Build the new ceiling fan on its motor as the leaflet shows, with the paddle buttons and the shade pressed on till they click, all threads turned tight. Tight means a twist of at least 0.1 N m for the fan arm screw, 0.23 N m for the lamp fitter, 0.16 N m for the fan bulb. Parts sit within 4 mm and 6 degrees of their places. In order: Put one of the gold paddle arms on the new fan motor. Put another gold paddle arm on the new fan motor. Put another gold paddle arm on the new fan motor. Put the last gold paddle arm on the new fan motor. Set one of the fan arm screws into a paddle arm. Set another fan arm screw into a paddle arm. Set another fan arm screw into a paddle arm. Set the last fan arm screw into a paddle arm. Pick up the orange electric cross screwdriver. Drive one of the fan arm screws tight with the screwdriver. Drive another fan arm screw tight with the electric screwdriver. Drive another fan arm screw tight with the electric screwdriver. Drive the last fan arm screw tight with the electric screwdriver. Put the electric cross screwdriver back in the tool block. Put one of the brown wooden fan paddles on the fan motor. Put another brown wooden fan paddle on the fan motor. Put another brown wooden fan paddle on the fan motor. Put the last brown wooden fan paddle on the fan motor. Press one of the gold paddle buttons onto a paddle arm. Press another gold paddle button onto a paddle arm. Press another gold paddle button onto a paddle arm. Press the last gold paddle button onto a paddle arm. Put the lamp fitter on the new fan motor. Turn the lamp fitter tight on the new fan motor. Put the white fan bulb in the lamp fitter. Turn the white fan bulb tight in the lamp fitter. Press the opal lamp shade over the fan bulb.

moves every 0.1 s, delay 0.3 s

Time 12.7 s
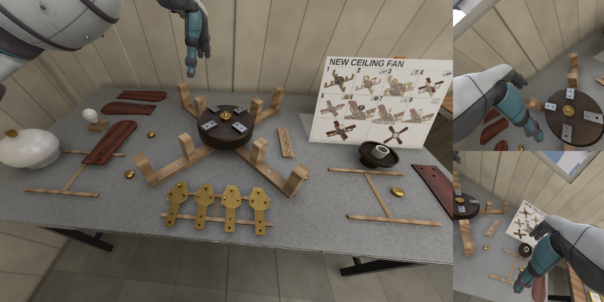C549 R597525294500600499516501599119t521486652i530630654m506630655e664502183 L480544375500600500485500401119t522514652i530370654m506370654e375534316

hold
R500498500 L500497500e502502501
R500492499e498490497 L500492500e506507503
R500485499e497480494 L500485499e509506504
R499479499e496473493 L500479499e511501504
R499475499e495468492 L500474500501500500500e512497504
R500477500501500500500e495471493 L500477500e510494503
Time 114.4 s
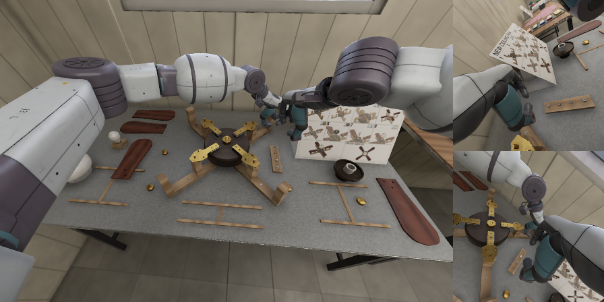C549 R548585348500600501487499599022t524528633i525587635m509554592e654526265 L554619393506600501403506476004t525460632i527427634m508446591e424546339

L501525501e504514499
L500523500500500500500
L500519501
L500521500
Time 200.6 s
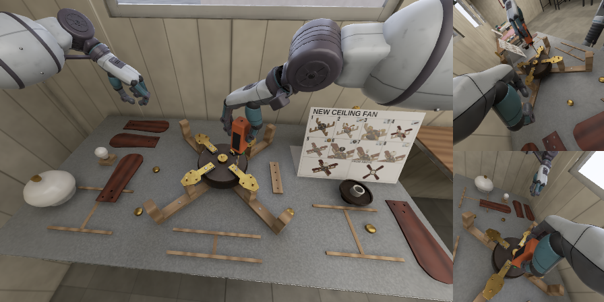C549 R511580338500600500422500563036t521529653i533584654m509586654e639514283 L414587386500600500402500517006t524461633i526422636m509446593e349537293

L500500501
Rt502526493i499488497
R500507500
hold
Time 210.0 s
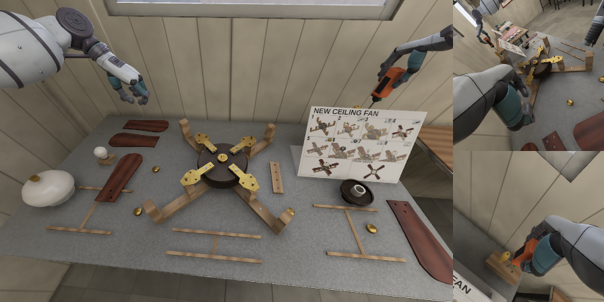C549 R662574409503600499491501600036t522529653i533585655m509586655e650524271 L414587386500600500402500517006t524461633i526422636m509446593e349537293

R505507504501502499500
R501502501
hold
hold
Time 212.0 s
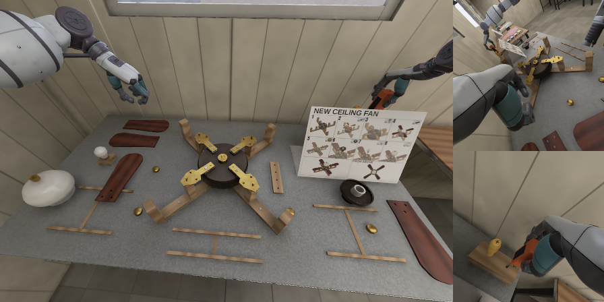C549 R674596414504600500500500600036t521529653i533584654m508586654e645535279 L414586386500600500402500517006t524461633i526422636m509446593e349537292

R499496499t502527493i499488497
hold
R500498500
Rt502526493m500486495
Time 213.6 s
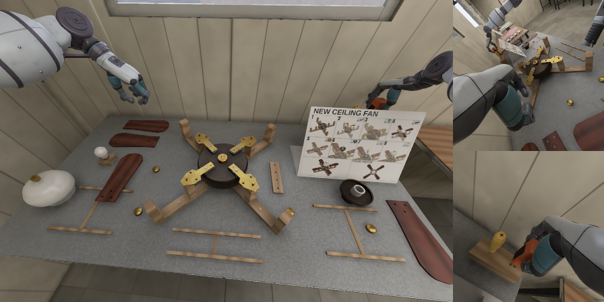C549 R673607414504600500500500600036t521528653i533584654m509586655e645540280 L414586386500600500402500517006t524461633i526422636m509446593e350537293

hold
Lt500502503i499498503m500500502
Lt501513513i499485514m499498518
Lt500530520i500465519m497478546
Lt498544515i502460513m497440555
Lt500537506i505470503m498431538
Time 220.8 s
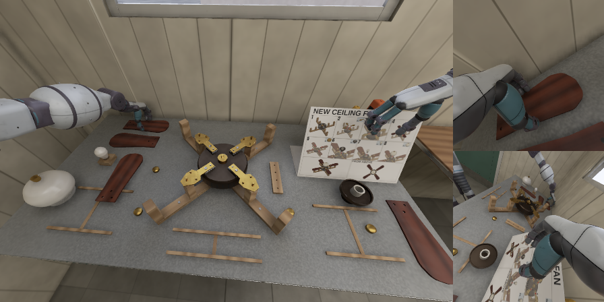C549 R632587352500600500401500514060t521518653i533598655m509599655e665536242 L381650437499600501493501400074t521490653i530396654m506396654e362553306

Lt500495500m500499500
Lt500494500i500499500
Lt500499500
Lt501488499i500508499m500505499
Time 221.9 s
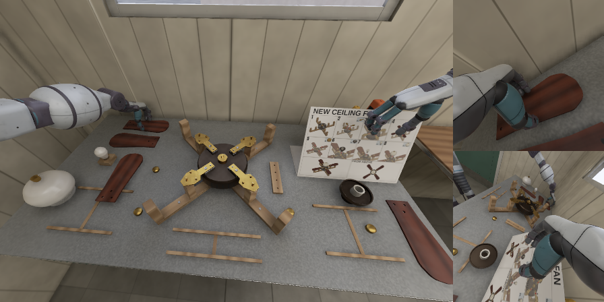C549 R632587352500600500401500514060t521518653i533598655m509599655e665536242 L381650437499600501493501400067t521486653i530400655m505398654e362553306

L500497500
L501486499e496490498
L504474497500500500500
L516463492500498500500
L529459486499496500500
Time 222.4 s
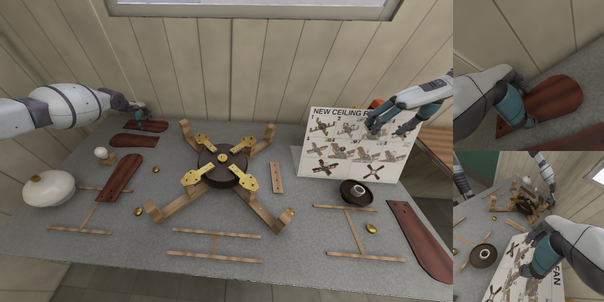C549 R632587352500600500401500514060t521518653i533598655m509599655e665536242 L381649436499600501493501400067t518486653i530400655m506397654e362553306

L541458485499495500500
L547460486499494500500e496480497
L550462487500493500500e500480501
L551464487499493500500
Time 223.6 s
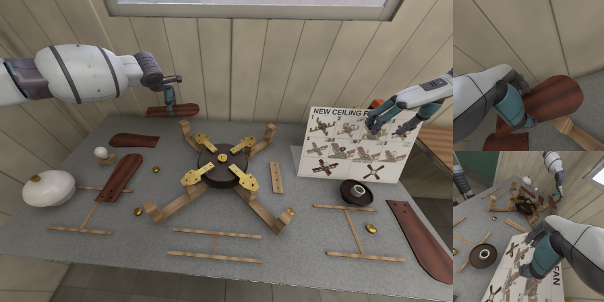C549 R632586352500600500401500514060t521518653i533598655m509599655e665536242 L436613420500600501520501402067t518486653i530400655m506397654e363534308

L562496484500492501500e539500527
L562495484500492500500e543498527
L561498483499492500500e546498526
L562497484499492500500e550498525
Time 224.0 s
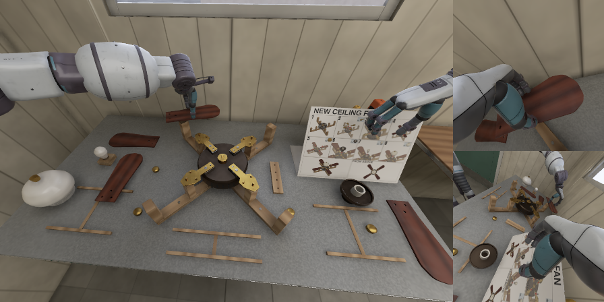C549 R632586352500600500401500514060t521518653i533598655m509599655e665536242 L462611413499600501532501405067t518486653i530400655m506397654e376534319

L562497484500492501500e554500524
L561500483500492501500e554502521
L561501483500492500500e557505519
L562499484500492500500e559503516
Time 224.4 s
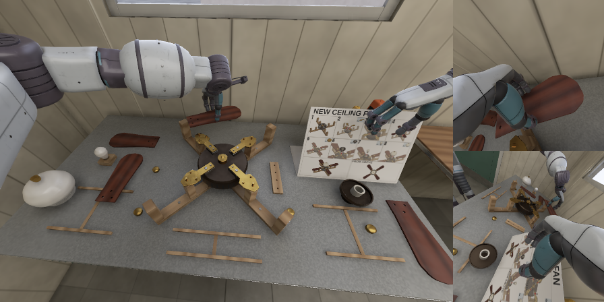C549 R632587352500600500401500514060t521518653i533598655m509599655e665536242 L489610407500600501544501410067t518486653i530400655m506397654e396534331

L561500483500492500500e561504513
L560498483500492500500e563504510
L556500484500492501500e559506506
L550503486500493501500e554507503
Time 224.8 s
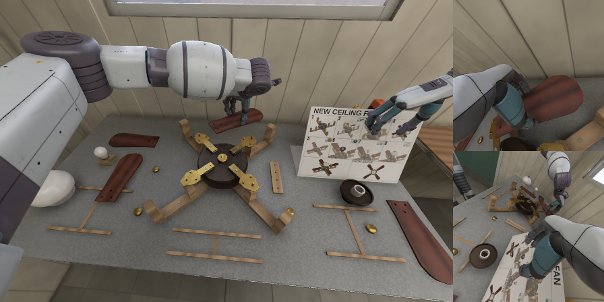C549 R632586352500600500401500514060t521518653i533598655m509599655e665536242 L515610399499600501555501416067t518486653i530400655m506397654e420535339

L536505490500495500500e540506501
L522507494
L510505497
hold
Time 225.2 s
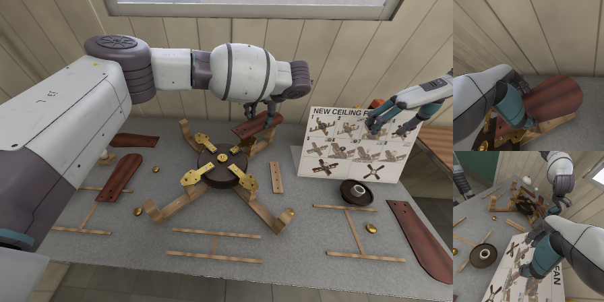C549 R632586352500600500401500514060t521518653i533598655m509599655e665536242 L538611393499600501564501423067t518486653i530400655m506397654e444537342

hold
hold
L500500500500499500500
hold
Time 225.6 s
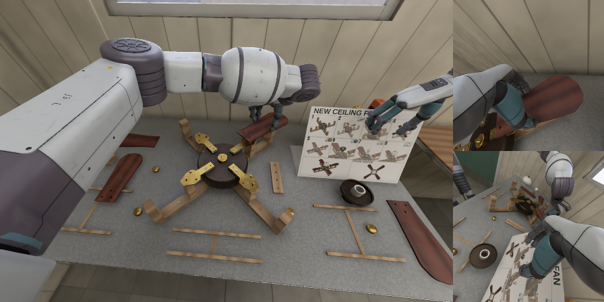C549 R632586352500600500401500514060t521518653i533598655m509599655e665536242 L542612392499600501565501424067t518486653i530400655m506397654e451538342

hold
L500499500
L500500500
L501503500501498499500
L502506500501495499500
L502508500
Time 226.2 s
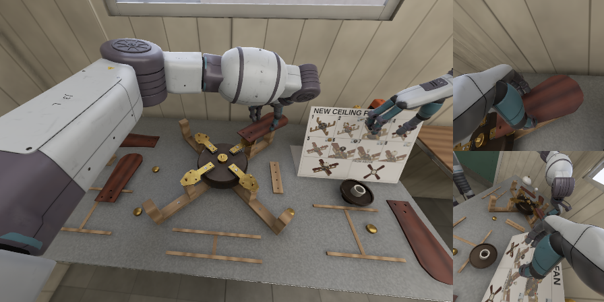C549 R632586352500600500401500514060t521518653i533598655m509599655e665536242 L542612392499600501565501424067t518486653i530400655m506397654e451539342

L501509500
L499509500
L499508500501499500500
L500508501
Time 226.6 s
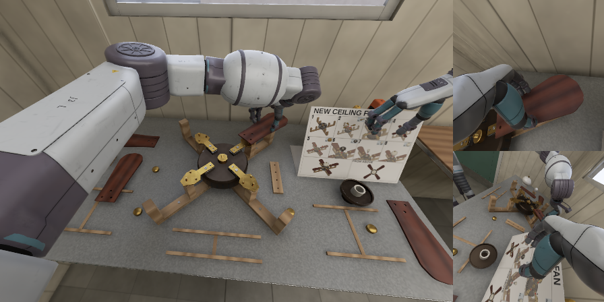C549 R632586352500600500401500514060t521518653i533598655m509599655e665536242 L543614392500600501569501427067t518486653i530400655m506397654e453540342

L500507500500500500500
L500505500
hold
hold
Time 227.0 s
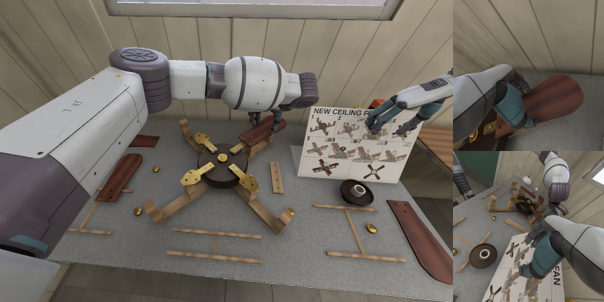C549 R632586352500600500401500514060t521518653i533598655m509599655e665536242 L543618392500600502569502428067t518486653i530400655m506397654e453543342

hold
Lt505466495i499521497
Lt505475497i499514498m500508499
Lt504492500i500502500m500501500
Lt503505500i500494500m500496500
Lt503506500i500492500m500495500
Lt503508500i500492500m500495500
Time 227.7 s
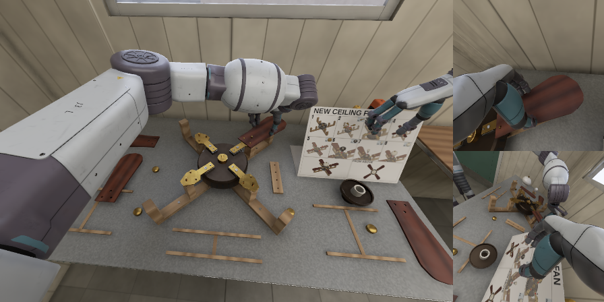C549 R632586352500600500401500514060t521518653i533598655m509599655e665536242 L543619392500600502569502428067t518485653i530400655m506397655e453544341

Lt502506500i500497500m500498500
Lt502504500
L500499500t501503500
L500491500e500491500
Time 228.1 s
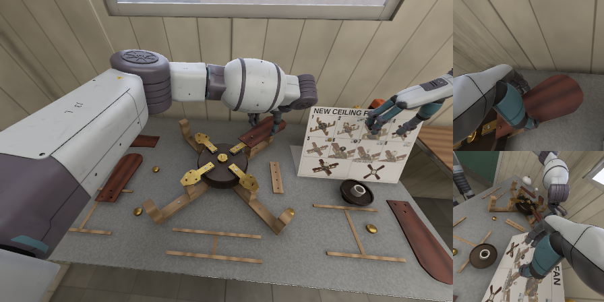C549 R632586352500600500401500514060t521518653i533598655m509599655e665536242 L542619392500600502569501428077t521490653i530393655m505393655e453544342

L497481500500501500500t499497500m500501500
L485472499500507500500t499491500i500503500m500502500
L470471498500513500500t500487500i500506500m500504500
L453477499500520500500t499500500i500499500m501500500e434478497
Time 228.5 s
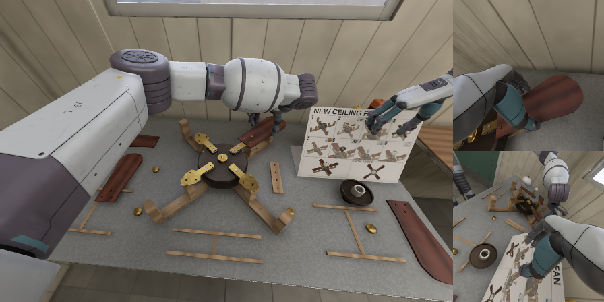C549 R632586352500600500401500514060t521518653i533598655m509599655e665536242 L542618392500600502569501428082t522494653i530392655m505392655e453543341

L442485499499525500500t500505500i500498500m500498500e419479491
L437489498499527500500e412486484
L438489497499527500500t500503500e412490477
L438489497499527499500e415492470
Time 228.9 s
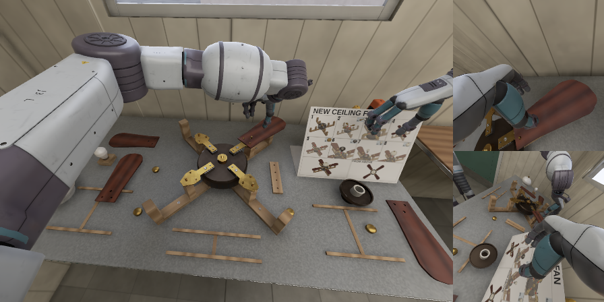C549 R632587352500600500401500514060t521518653i533598655m509599655e665536242 L531608392500600502555502416070t522485653i530396655m506395655e435535341

L438489497498527499500e416495463
L437489498499528499500e420498457
L437489499499528499500e427498453
L437489498499527499500e434498450
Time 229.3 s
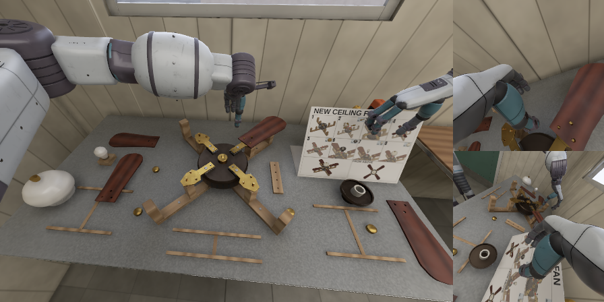C549 R632586352500600500401500514060t521518653i533598655m509599655e665536242 L505602391500600502517502402078t521491653i530393655m506392655e399529332

L438488498499527499500
L440490498499526499500
L442490499499525499500
L444490500499525499500
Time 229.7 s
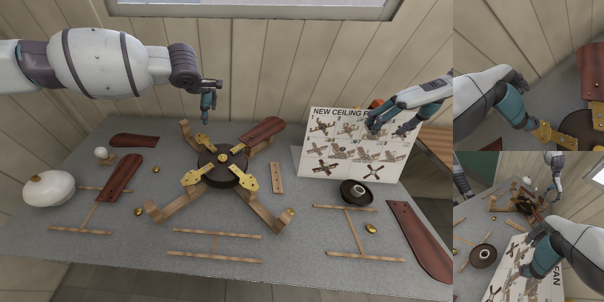C549 R632587352500600500401500514060t521518653i533598655m509599655e665536242 L478598390500600501477501403078t521491653i530393655m506392655e368528313

L445490499499525499500e474503466
L445491499499524500500e480502472
L445490499499524500500e484504476
L445490499499524500500e488506481
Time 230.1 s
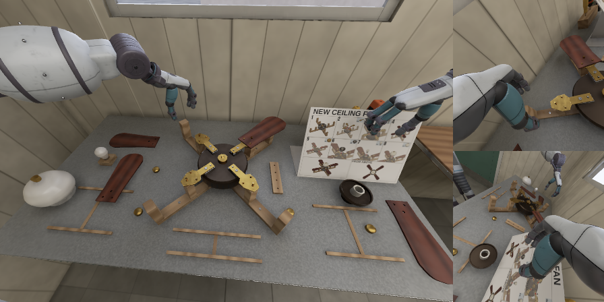C549 R632587352500600500401500514060t521518653i533598655m509599655e665536242 L453594388500600501442501419078t521491653i530393655m506392655e350531294

L447490499499523499500e492504487
L454492500499520500500
L467494500499515500500
L480497500499510500500
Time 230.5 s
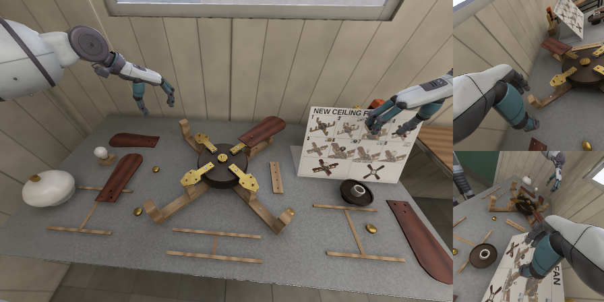C549 R632586352500600500401500514060t521518653i533598655m509599655e665536242 L430589387500600501417500444078t521491653i530393655m506392655e343532282

hold
L498499501499501501500
hold
hold
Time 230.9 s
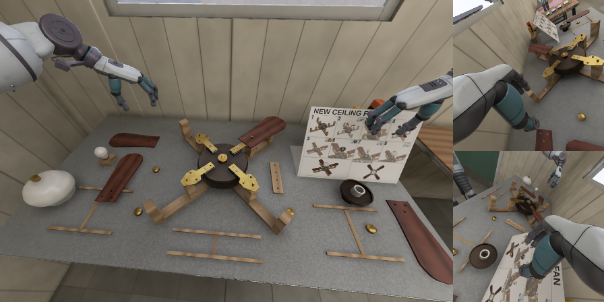C549 R632587352500600500401500514060t521518653i533598655m509599655e665536242 L415587386501600501406501465078t521491653i530393655m506392655e341533280

B497500500
B488500500
L500500499 B473500500
B458500500
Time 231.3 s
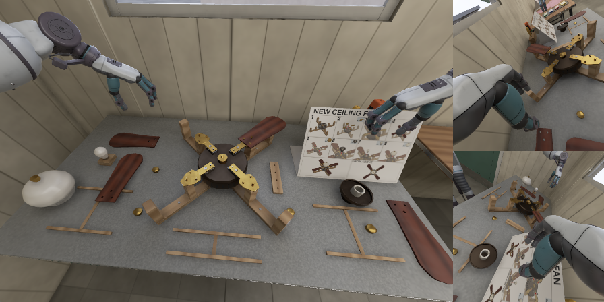C549 R632587352500600500401500514060t521518653i533598655m509599655e665536242 L414586387500600500406500466078t521491653i530393655m506392655e341533280

B447499500
B443499499
B445500499
B453500500
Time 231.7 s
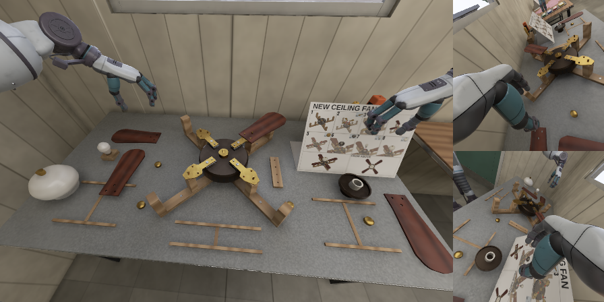C549 R632587351500600499401500514060t521518653i533598655m509599655e665536240 L414587386500600499406500466078t521491653i530393655m506392655e341533279

B465500500
B480500500
hold
hold
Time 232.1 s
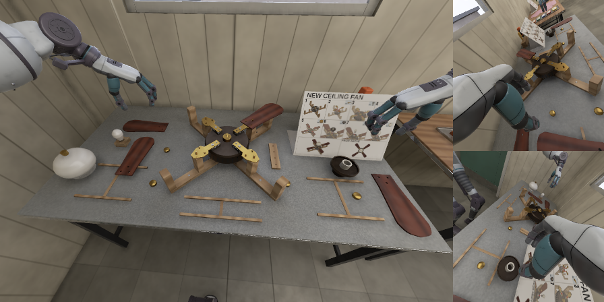C548 R632586352500600501401500514060t521518653i533598655m509599655e665536243 L414586387500600501406500466078t521491653i530393655m506392655e341533282

hold
hold
hold
hold
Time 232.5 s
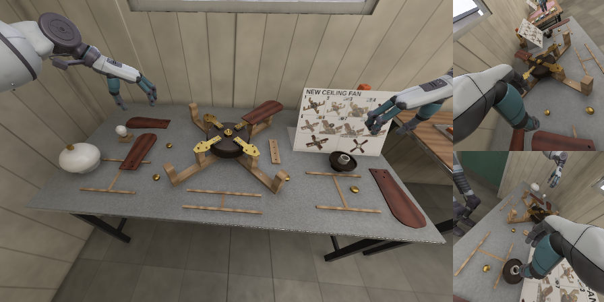C548 R632586352500600501401500514060t521518653i533598655m509599655e665536242 L414586387500600500406500466078t521491653i530393655m506392655e341533281

hold
hold
hold
hold
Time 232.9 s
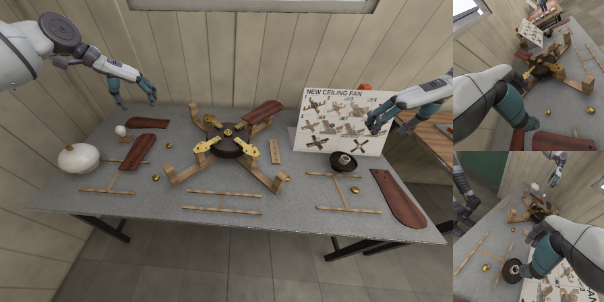C548 R632586352500600500401500514060t521518653i533598655m509599655e665536242 L414586387500600500406500466078t521491653i530393655m506392655e342533281

L495507507500495500500i500499500
L490516517500490500500t500496500i500501500m500502500
L484527528500484500500t500499500i500500499m500501500
L481534535500480500500t500498500
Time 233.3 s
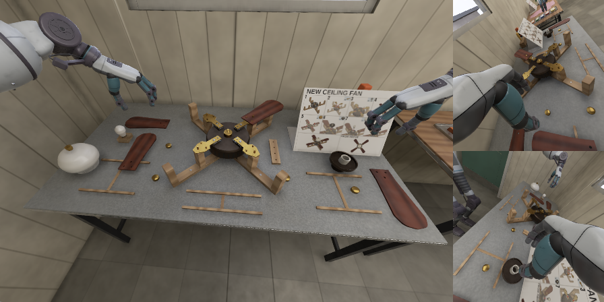C549 R632587352500600500401500514060t521518653i533598655m509599655e665536242 L414587387500600500406500466078t521491653i530393655m506392655e341533280

L478537539501477500500t500501500
L477538540501476500500e507505511
L477539540501476500500e510505516
L477538541502476500500i500501501e512507519
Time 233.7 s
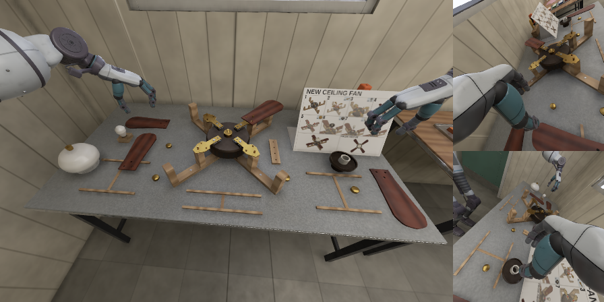C549 R632587352500600500401500514060t521518653i533598655m509599655e665536242 L408597397500600499415500447076t522489653i530393654m506393655e343535283

L478539541502476501500e514508520
L477538541502476501500e517506523
L477539541502476501500
L477538541502476501500
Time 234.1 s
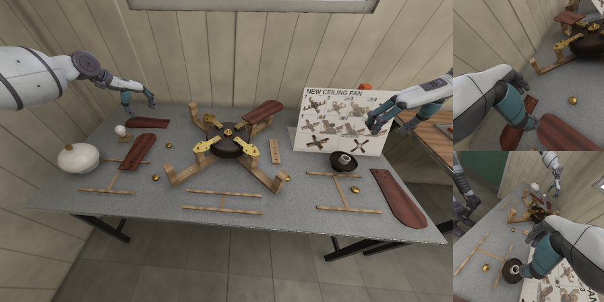C549 R632586352500600500401500514060t521518653i533598655m509599655e665536242 L398613414501600499439500421077t521490653i530393654m506393655e348538290

L480536537502478501500
L482530532502481501500
L486522524502486501500
L491514516502490501500
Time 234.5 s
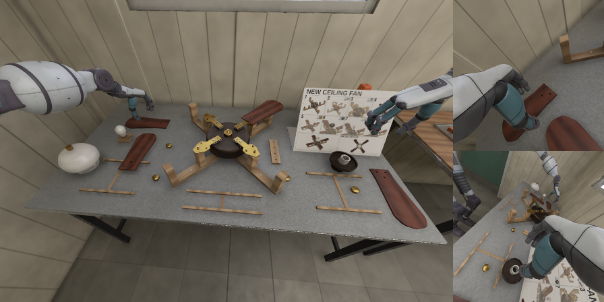C549 R632587352500600500401500514060t521518653i533598655m509599655e665536242 L389630431501600499470500405076t521490653i530394655m506393655e357542302

L495506508
L499501503501498501500
hold
hold
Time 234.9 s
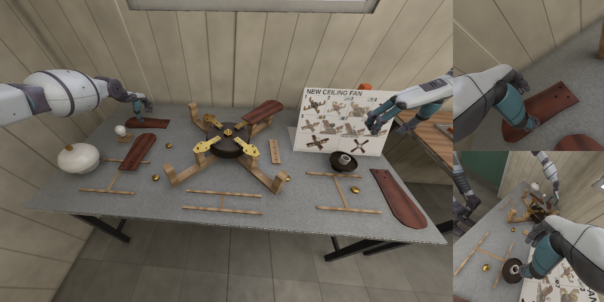C549 R632587352500600500401500514060t521518653i533598655m509599655e665536242 L383640442501600500492500400076t521490653i530394655m506393655e365547309

hold
L500510500500500501500
L500518499e505505504
L500522499500500501500
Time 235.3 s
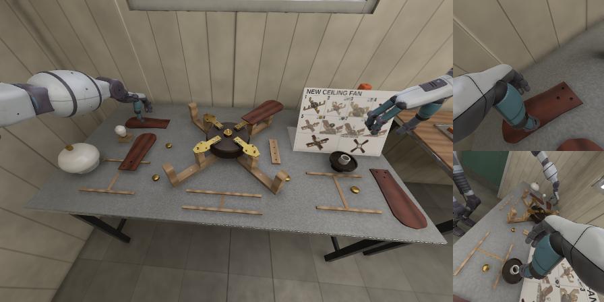C549 R632587352500600500401500514060t521518653i533598655m509599655e665536242 L382640443500600501493501400076t521490653i530394655m506393655e366547310

L499518501
L500515500
L500509500
L500504500
